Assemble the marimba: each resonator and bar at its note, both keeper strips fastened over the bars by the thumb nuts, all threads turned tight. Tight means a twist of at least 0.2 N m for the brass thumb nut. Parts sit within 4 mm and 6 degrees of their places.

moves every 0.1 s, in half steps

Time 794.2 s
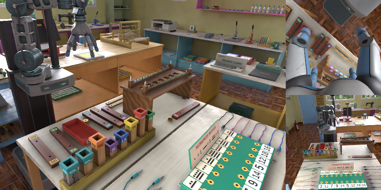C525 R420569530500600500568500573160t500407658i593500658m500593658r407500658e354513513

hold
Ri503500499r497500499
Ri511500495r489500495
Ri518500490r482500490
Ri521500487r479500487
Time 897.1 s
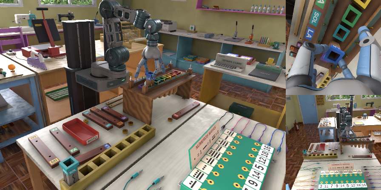C525 R517597523501600501555500417044t500470657i598500656m500533657r403500656e456514558

R497562501503504495500
R497560501503506495500
R500546500
R500528500501502498500
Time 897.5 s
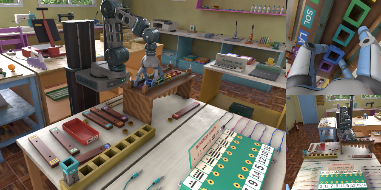C525 R517608523504600503553501415044t500470657i598500656m500533657r403500656e458514556

R500512500
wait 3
R500500500t500504499m500492498
Rt500499500m500499500
Rt500498500m500502500
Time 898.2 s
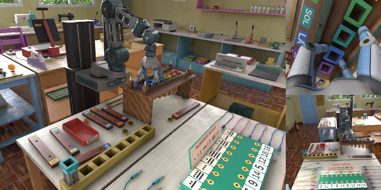C525 R517609523504600503552501415046t500469657i598500656m500533657r403500656e459513556

Rt500496500m500504500
hold
Rt500497500i502500499r498500499
Rt500497500i513500493r488500494
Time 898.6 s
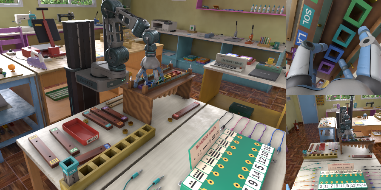C525 R517609523504600503552501415053t500465657i598500655m500537657r403500655e459513556

Ri518500489r482500490
Ri517500489r486500492
Ri511500492r486500491
R497500501500502500500m500501500r485500489
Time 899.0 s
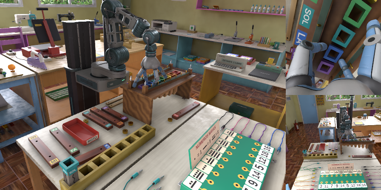C525 R518609523504600503553500415055t500462657i616500644m500537657r391500650e459513556

Ri503500498r485500488
R493500500r486500488
R493500500m500503501r487500488
R493496500r487500489
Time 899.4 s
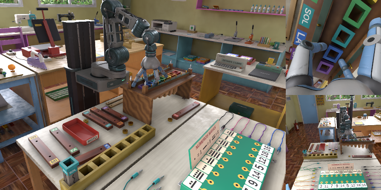C525 R518609523505600503554500416055t500462657i619500642m500536657r385500645e459514556

R493480500r487500489
R494460501m500503501r488500489
R494440501m500501500
R494426501r492500492
